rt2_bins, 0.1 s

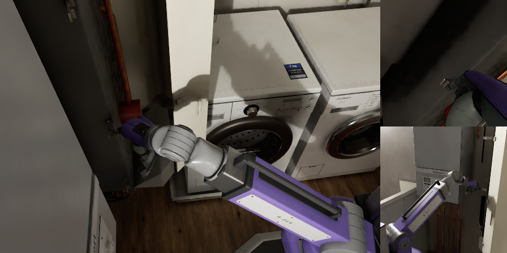R 594 -271 1121, 23 -25 -94, 64 -69 34, 65, tips 15 -10 122, 15 103 119, 7 36 87, -9 31 78, -19 32 71. Camera 492 257 1850, -8 -62 -78, -99 13 0

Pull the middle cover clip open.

0 118 128 132 128 128 117 77 128 128 128 128 128 128 128 128 128 128 128 128 128 128 128
